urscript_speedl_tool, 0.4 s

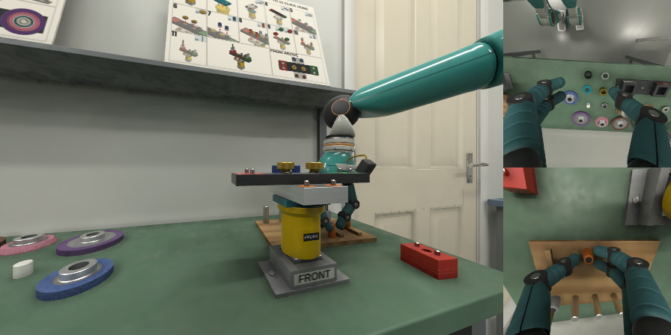R 172 116 356, -9 100 -3, -96 -9 -26, 20, tips 0 -19 145, 12 18 147, -12 18 147. L -268 -75 55, 1 100 1, -96 1 -27, 64, tips 0 41 145, 12 -40 147, -12 -40 147. Base. Head -18 0. Camera 159, 0 0 100, 100 0 0

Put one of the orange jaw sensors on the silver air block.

speedl(in_tool([0.000, 0.000, 0.000, 0.00, 0.00, 0.00]), a=5) # right
rq_move(238) # right
set_thumb([0.000, 0.014, 0.000]) # right
set_index([0.000, -0.017, 0.000]) # right
set_middle([0.000, -0.018, 0.000]) # right
speedl(in_tool([0.000, 0.000, 0.000, 0.00, 0.00, 0.00]), a=5) # left
rq_move(126) # left
set_thumb([0.000, 0.000, 0.000]) # left
set_index([0.000, 0.000, 0.000]) # left
set_middle([0.000, 0.000, 0.000]) # left
set_base([0.000, 0.000, 0.000])
set_head([0.00, 0.00])
